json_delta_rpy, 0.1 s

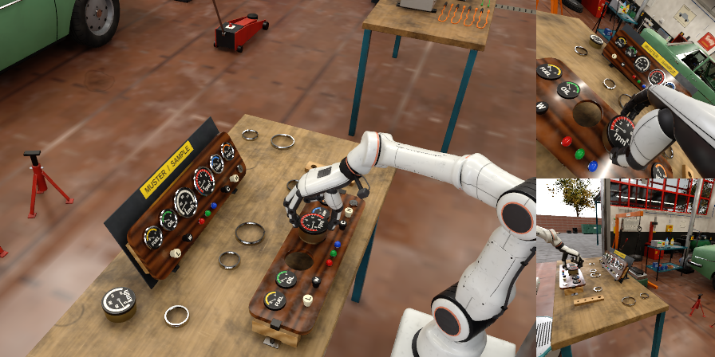R 486 -143 116, -1 0 -100, 98 19 -1, 75, tips 21 17 177, 34 112 178, 9 115 178, -15 60 80, -31 59 73. Base. Camera 210 890 1114, 29 -72 -62, -92 -40 3

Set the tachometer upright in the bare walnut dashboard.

{"arm": {"position": {"x": 1.0, "y": -3.7, "z": -3.4}, "grip": 0.45}}
